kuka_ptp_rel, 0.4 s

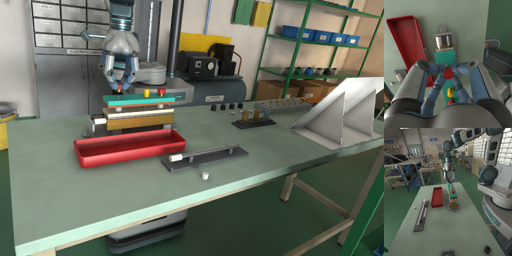R joints 67 -48 -6 118 1 68 -150, 398 -247 167, 0 0 -100, -65 76 0, 23, tips 0 -20 157, 22 0 157, 0 22 157, -20 0 157. Torso joints 527. Base. Camera 1212 -486 404, -77 50 -40, 49 86 14

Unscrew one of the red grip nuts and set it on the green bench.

PTP_REL {A1 0.54, A2 2.07, A3 -8.04, A4 8.55, A5 -0.92, A6 -0.66, A7 36.89}
GRIP(8.7)
SET_thumb({thumb_x 0.0, thumb_y -0.9, thumb_z 0.3})
SET_index({index_x -0.1, index_y 1.0, index_z 0.0})
SET_middle({middle_x -1.0, middle_y 0.0, middle_z 0.3})
SET_ring({ring_x -0.1, ring_y 1.0, ring_z -0.5})
